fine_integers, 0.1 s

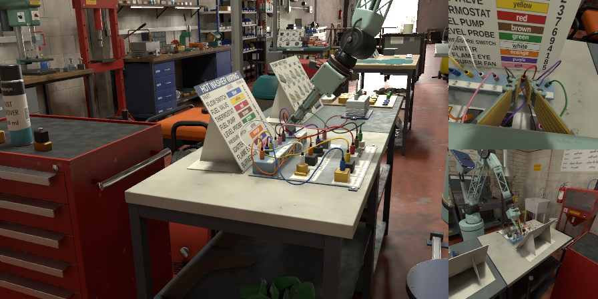R 451 -561 962, 14 -60 -79, -97 -23 0, 13. Base. Camera 1791 189 1315, -75 -59 -28, -61 79 -3
45069,-56068,96176,20654,-16394,7159,1342,0,0,0

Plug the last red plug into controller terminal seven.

45070,-56068,96076,20651,-16391,7161,695,-5,-4,-1
